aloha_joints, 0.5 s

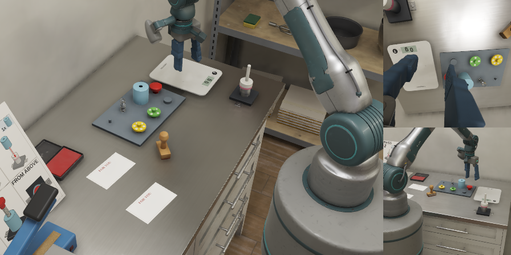R joints 2 44 83 0 52 -1, 665 -18 1059, -1 0 -100, 0 100 0, 61. Torso joints 318. Camera -330 865 1965, 54 -52 -66, -65 -76 7
[0.027, 0.773, 1.455, -0.005, 0.916, -0.021, 0.68, 0.318]

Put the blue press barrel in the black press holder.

[-0.121, 0.952, 1.173, 0.002, 1.014, 0.122, 0.68, 0.318]
